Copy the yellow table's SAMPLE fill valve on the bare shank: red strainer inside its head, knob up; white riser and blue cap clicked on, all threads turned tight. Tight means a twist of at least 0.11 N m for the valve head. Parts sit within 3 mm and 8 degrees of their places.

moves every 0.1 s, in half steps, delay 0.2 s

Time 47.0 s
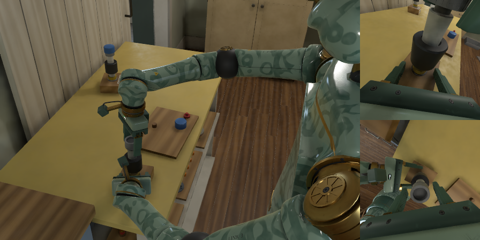C537 R467684457495600497451500587064e536626487 L467714457493549587600500508072e513664355

hold
hold
hold
hold
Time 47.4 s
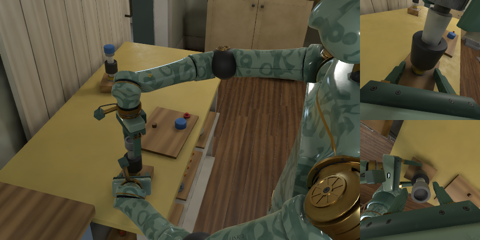C537 R467684457500600500451500587064e534624484 L467714457493548587600500508072e513665355

hold
R500500503
hold
hold
hold
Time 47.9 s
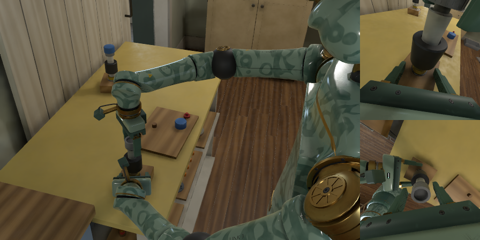C537 R467684457500600500451500587064e534624484 L467714457493548587600500508072e513665355

R499500501500462500500
R499500501500424500500
R499500501500408500500e499494501
R500500500500406500500
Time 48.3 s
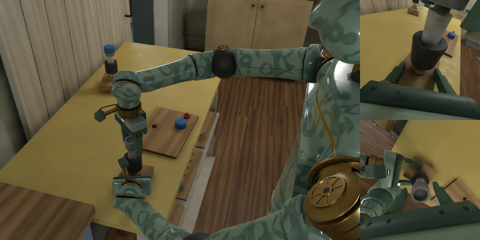C537 R467684458500600500435500576064e534624484 L467714457493548587600500508072e513665355

R499500499500406500500
R499498501500406500500
R500500500499406499500
R499500501500406500500
